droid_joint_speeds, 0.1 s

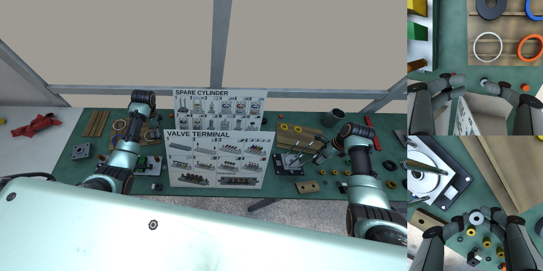R joints 20 28 66 27 -88 24, 501 -466 62, 0 0 -100, 81 -58 0, 15, tips 0 -16 144, 12 16 146, -12 15 147. L joints 17 10 82 10 -100 -165, 508 306 86, -1 0 -100, 96 29 -1, 28, tips 0 23 130, 12 -22 131, -12 -22 131. Torso joints 893. Base. Camera 121 10 788, 50 9 -86, 17 -99 0

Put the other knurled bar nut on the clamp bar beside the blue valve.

[-0.01, 0.00, 0.02, 0.00, 0.00, 0.01, 1.00, 0.000, 0.000, 0.000, 0.000, 0.000, 0.000, 0.000, 0.000, 0.000, 0.41, -0.27, -0.80, -0.31, 0.37, 0.19, 0.78, 0.000, 0.000, 0.000, 0.000, 0.000, 0.000, 0.000, 0.000, 0.000, 0.000, 0.000, 0.000, 0.00]
